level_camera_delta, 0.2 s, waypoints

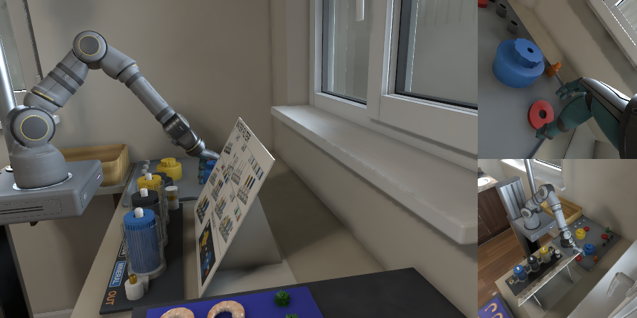R -104 396 1085, 0 100 0, 92 0 40, 71, tips 13 -3 105, 17 81 105, 4 81 105. Base. Camera 449, -2 29 96, 100 5 0

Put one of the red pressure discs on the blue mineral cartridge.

R501521499500500500495t500504501i500497501m500499500
